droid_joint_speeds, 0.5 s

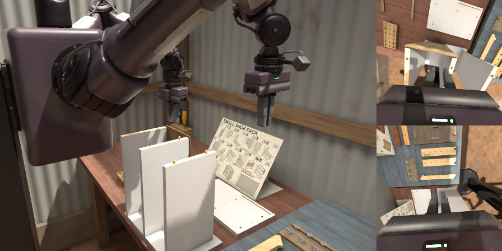R joints 150 46 -137 110 -79 35 -131, 448 -275 512, 1 0 -100, -100 -3 -1, 7. L joints 126 33 -119 115 -70 23 -3, 434 123 418, 1 0 -100, 15 -99 1, 20. Torso joints 871. Base. Camera -73 -705 711, 54 78 -31, 82 -57 1

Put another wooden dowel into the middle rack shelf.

[0.00, 0.01, 0.00, 0.00, 0.00, 0.00, -0.01, 0.92, 0.19, 0.64, -0.36, -0.14, -0.22, -0.08, -0.16, 0.82, 0.000, -0.001, 0.000, 0.001]
